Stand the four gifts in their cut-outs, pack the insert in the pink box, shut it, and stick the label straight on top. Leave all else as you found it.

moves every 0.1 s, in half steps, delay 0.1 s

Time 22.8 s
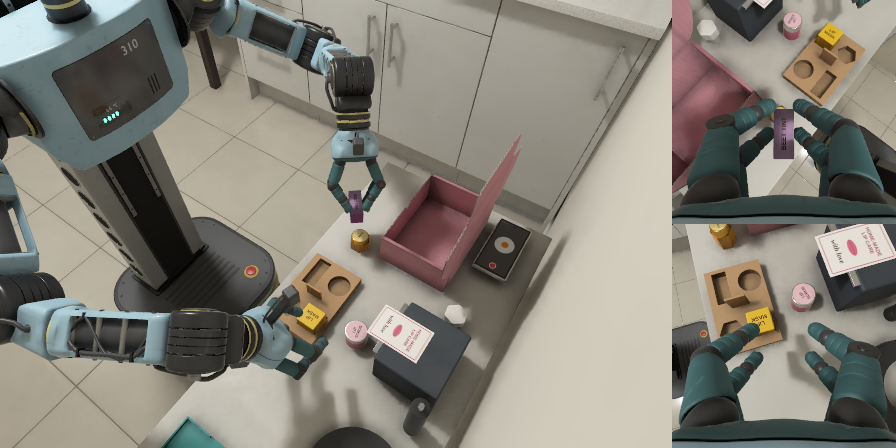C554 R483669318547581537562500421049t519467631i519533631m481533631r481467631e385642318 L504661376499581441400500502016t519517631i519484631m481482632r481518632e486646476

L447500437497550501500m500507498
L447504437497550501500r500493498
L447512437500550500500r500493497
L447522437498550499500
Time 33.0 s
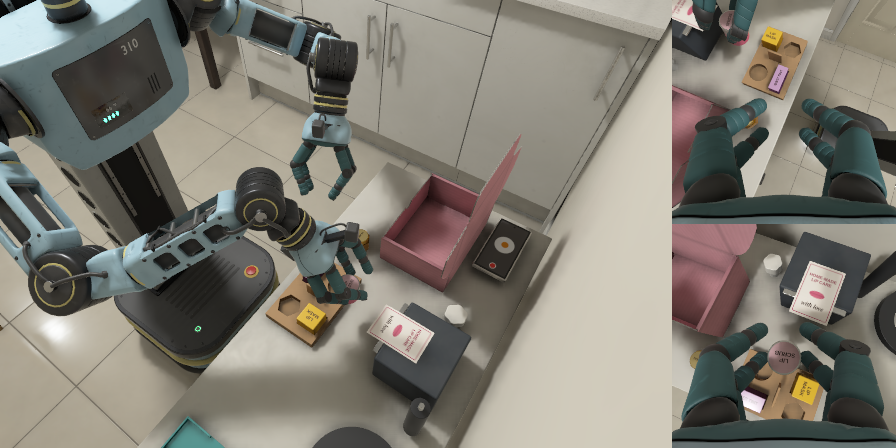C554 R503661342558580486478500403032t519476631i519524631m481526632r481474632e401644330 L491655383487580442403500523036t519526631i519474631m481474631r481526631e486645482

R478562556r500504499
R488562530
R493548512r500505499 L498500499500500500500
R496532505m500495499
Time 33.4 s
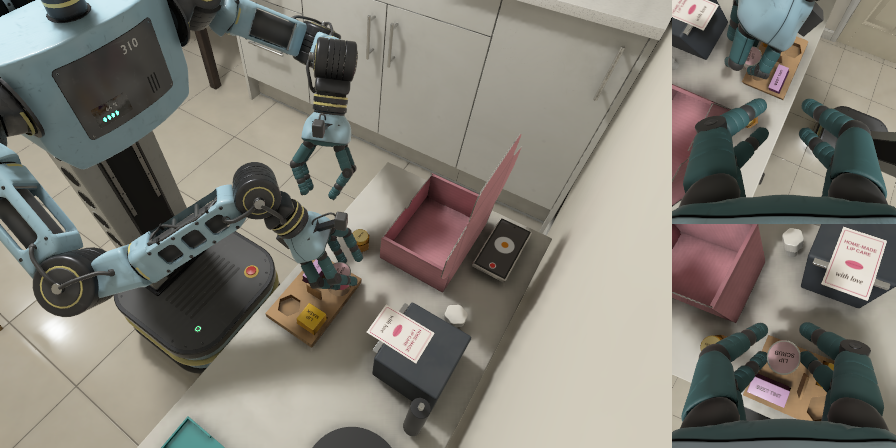C554 R501671349559580486478500403032t519476631i519524631m481526632r481474632e399649332 L491655383487580442402500522036t519526631i519474631m481474631r481526631e486645482

R497520501r500506499
R497512501
Rm500495498r500506498
Rm500494498r500506498
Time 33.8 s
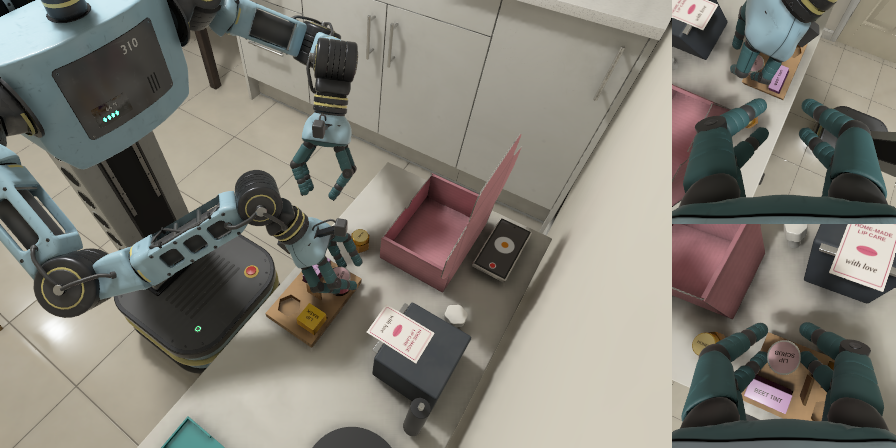C554 R501674349559580487478500403032t519476631i519524631m481526631r481474632e398650333 L491655383487580442402500522036t519526631i519474631m481474631r481526631e486645482

hold
Rr500506499
Rr500507499
hold
Rm500493499
R498500499r500508498
hold
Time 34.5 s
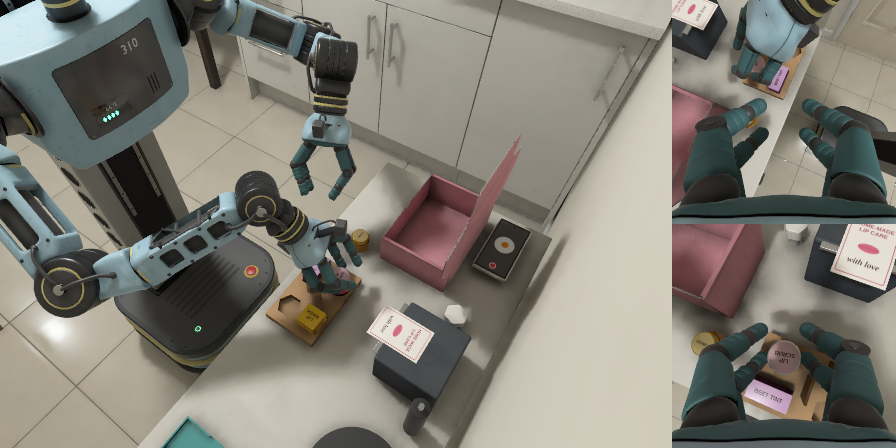C554 R501674349559580487478500403032t519476631i519524631m481526631r481474631e398650333 L491655383487580442402500522036t519526631i519474631m481474631r481526631e486645482

R496502499
Rm500492498
R497502501r500508498
R497500501
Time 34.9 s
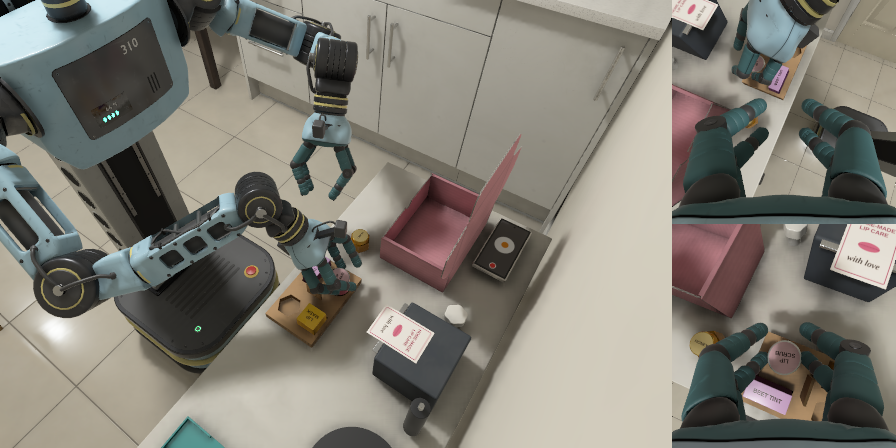C554 R501675349559580487478500403032t519476631i519524631m481526631r481475631e398651333 L491655383487580442402500522036t519526631i519474631m481474631r481526631e486645482

Rm500491498
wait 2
R498500499r500509498
R497502501
R497506501m500490498
R497510501
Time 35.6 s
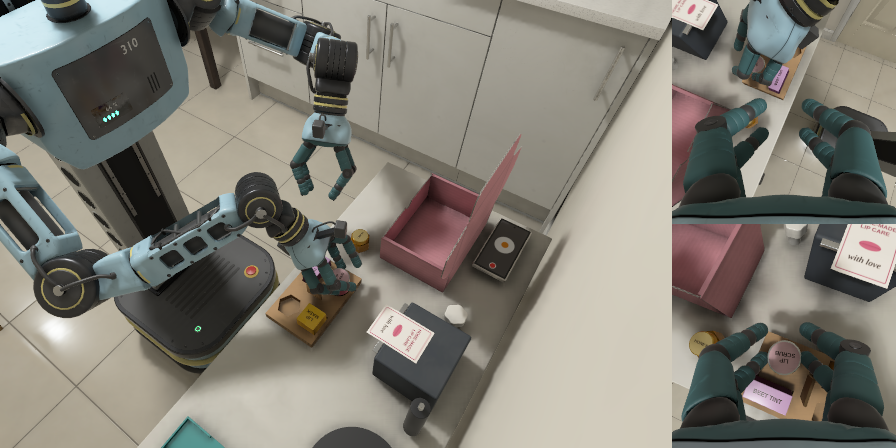C554 R501675349559580487478500403032t519476631i519524631m481526631r481475631e398651333 L491655383487580442402500522036t519526631i519474631m481474631r481526631e486645482

R497512501
R498514499
R498510499m500490497r500510498
hold
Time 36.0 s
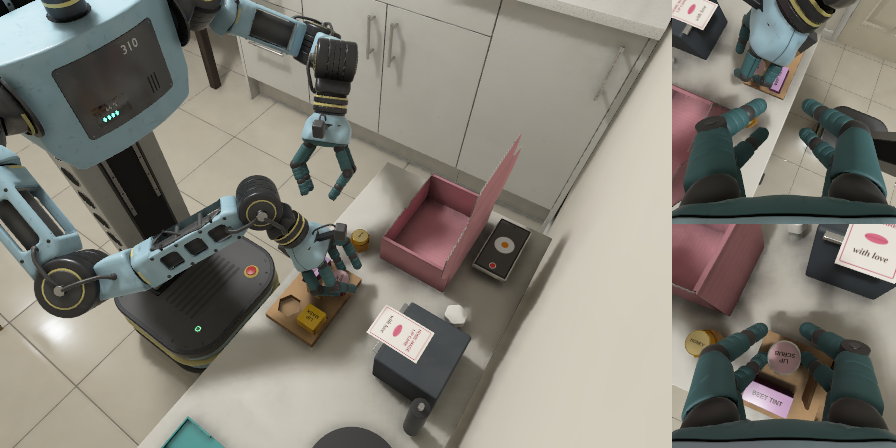C554 R501677349559580487478500403032t519476631i519524631m481525631r481475631e397652333 L491655383487580442402500522036t519526631i519474631m481474631r481526631e486645482

Rm500489497
hold
hold
Rt500490500i500510500m500500499r500501499
Rm500502499r500499499
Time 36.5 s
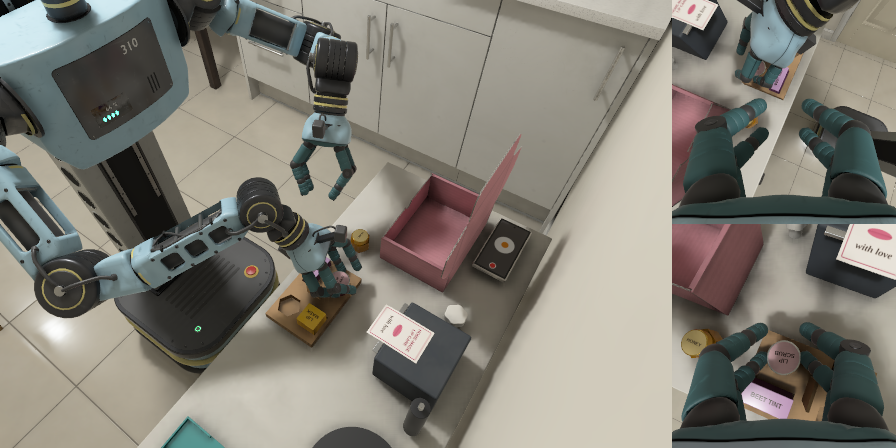C554 R501678349559580487478500403033t519475631i519524631m481525631r481474631e397652333 L491655383487580442402500522036t519526631i519474631m481474631r481526631e486645482

Rm500503499r500498499
Rm500503499r500497499
Rm500505500r500495500
Rm500505501r500494501
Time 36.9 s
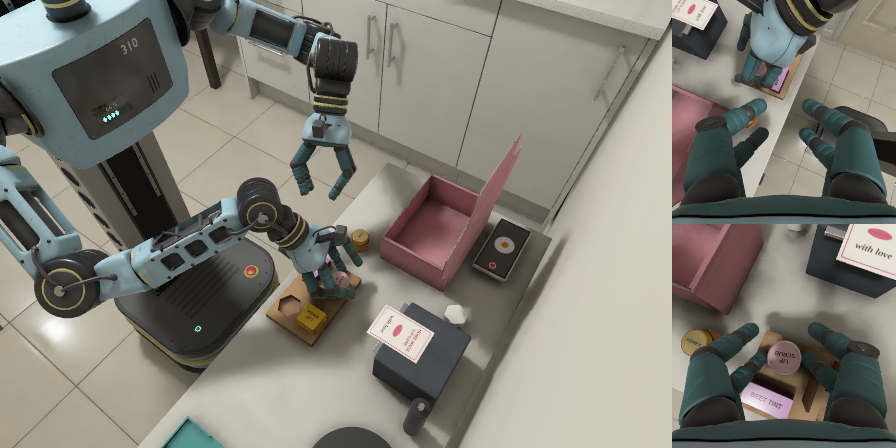C554 R501678349559580487478500403051t519466631i519533631m481529630r481472630e397652333 L491655383487580442402500522036t519526631i519474631m481474631r481526631e486645482

Rm500504501
Rm500503501
hold
hold
R497482501 L503486499502494501500t500506500i500494500m500494500r500506500
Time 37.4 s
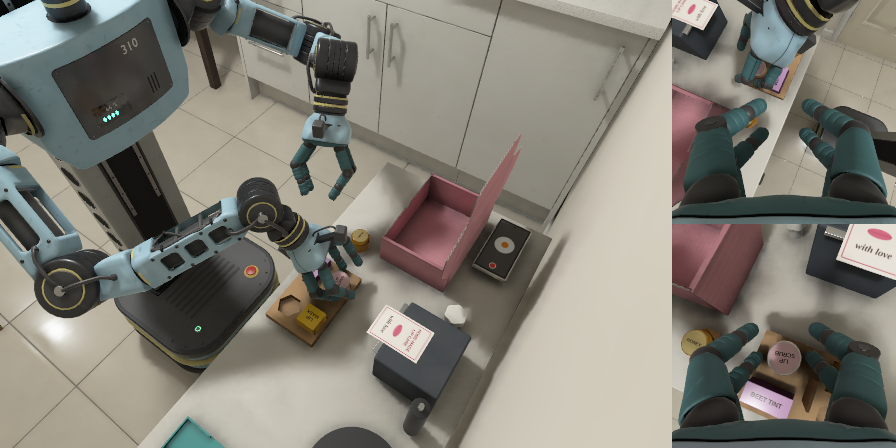C554 R501678349559580487478500403051t519466631i519534631m481534631r481467631e397652333 L491655383487580442402500522036t519526631i519474631m481474631r481526631e486645482

R497466497 L506470496504486501500
R496450483500494500500e505476481 L514450492508476501500t500504500
R494446461499486502500 L520438488510468502500r500502500
R491454430499474502500 L525430486511460500500
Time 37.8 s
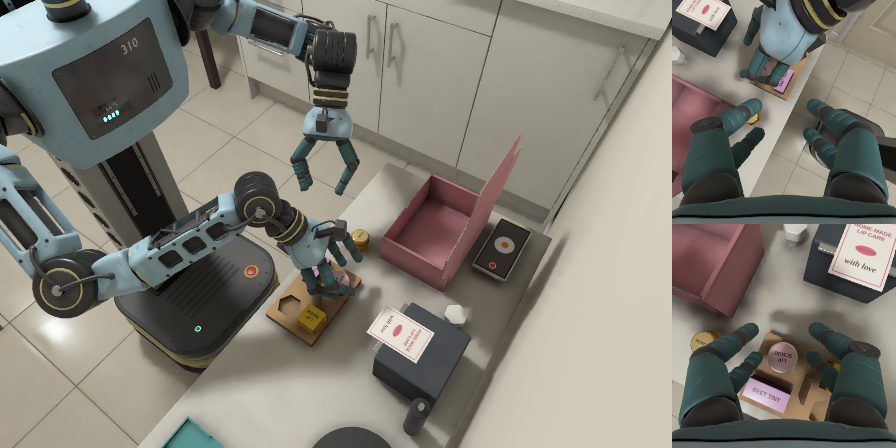C554 R500672347559580488480500402051t519466631i519534631m481534631r481466631e398649331 L493648382492582444401498511046t519531631i519469631m481469631r481531631e488642478

R489468406499466502500 L527428485511456500500
R487478390499460502500 L527434485509452499500
R485482383499458502500 L527448487508452501500
R486484381499456502500 L527466487507452498500
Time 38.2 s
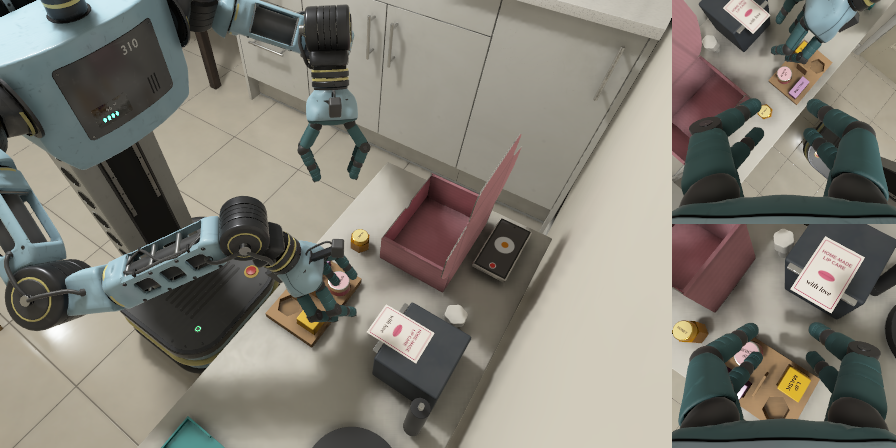C554 R499667330559581500501499400052t519466631i519534631m481534631r481466631e393644324 L498638379506585448401498485046t519531631i519469631m481469631r481531631e492635470

R487484384499456502500 L527484487505450498500
R488486392499460502500 L526506489501450496500
R490486404497464501500 L526526489500450496500
R491490424497472501500 L525550490498452495500e491524490
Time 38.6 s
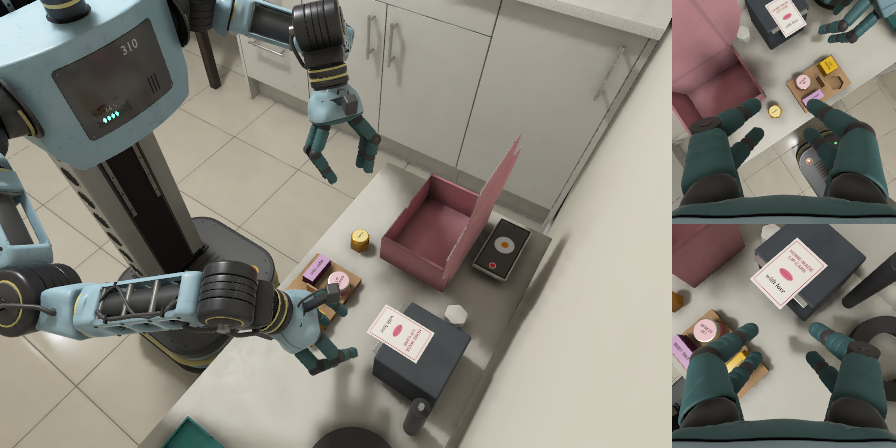C554 R497665312556582514525500403052t519466631i519534631m481534631r481466631e393638320 L503638377521586454409500458046t519531631i519469631m481469631r481531631e492633466

R494492444497478501500 L525568490496452494500e486534492
R495494468 L523586490494452493500
L521598489492452493500
R497498497 L519602490491456490500
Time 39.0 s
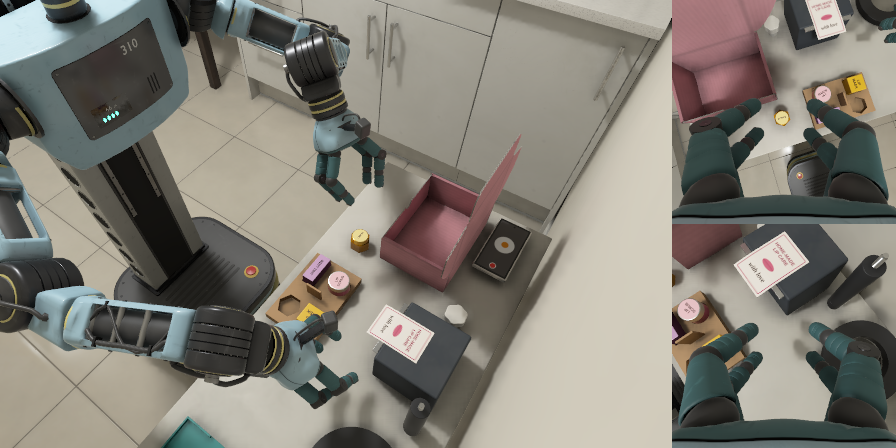C554 R496664305554582519534499406052t519466631i519534631m481534631r481466631e395635320 L508651375535584460424501435046t519531631i519469631m481469631r481531631e490639465

R497498501500500500500 L516600491491460490500
L513584494492468493500
L508564497493476495500
L504542500
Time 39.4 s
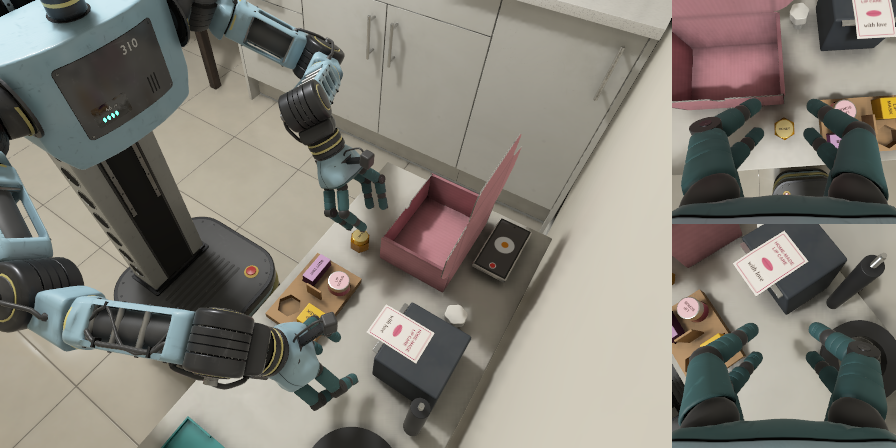C554 R496664305554582519534499406052t519466631i519534631m481534631r481466631e395634320 L511665374547581464439500421046t519531631i519469631m481469631r481531631e487645466

L500526500
hold
hold
hold
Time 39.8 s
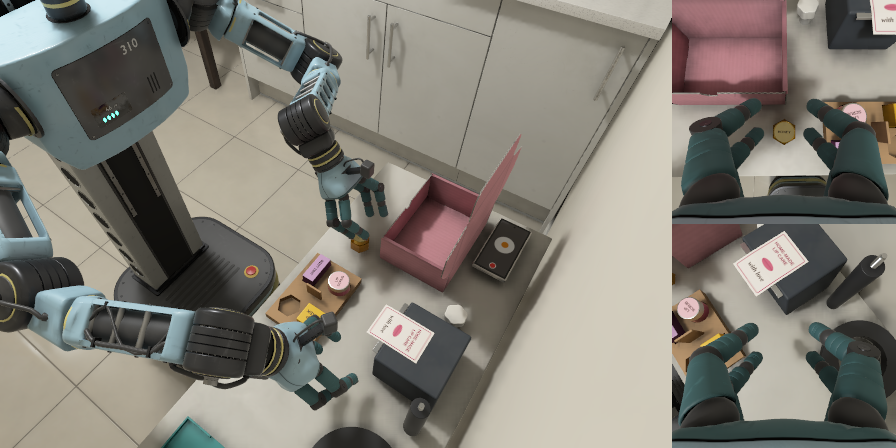C554 R496664305554582519534499406052t519466631i519534631m481534631r481466631e395634320 L511668374548580465441500419046t519531631i519469631m481469631r481531631e486646466

hold
L499510502
L499522502501500498500
L499538502
L497546501
